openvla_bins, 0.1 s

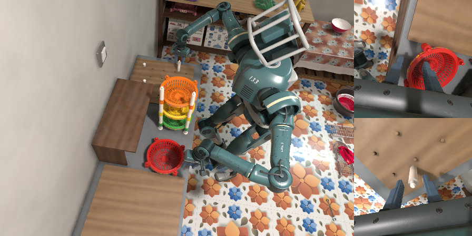R 17 -388 1609, -7 55 83, -87 -44 22, 40. L 58 233 1164, -31 51 80, -95 -23 -22, 40. Base. Camera 1219, 8 -55 -83

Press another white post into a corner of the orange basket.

127 133 136 128 128 128 92 128 128 128 128 128 128 92 128 128 128
